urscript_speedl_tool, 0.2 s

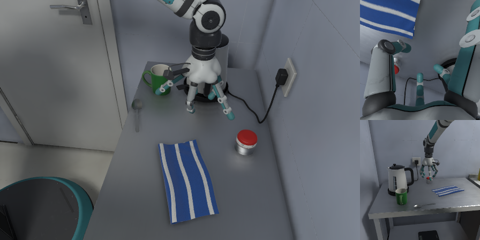R 69 464 553, 0 100 0, 43 0 90, 71, tips 0 -44 145, 113 -36 129, 25 35 144, -26 36 145, -110 -35 132. Camera 608, 2 70 71, 100 -3 0

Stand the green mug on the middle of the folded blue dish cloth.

speedl(in_tool([0.167, 0.064, -0.087, -0.01, -0.01, -0.04]), a=5)
rq_move(107)
set_thumb([0.000, -0.034, 0.003])
set_index([0.000, 0.000, 0.000])
set_middle([0.024, 0.035, 0.007])
set_ring([-0.023, 0.031, 0.001])
set_little([0.000, 0.000, 0.000])
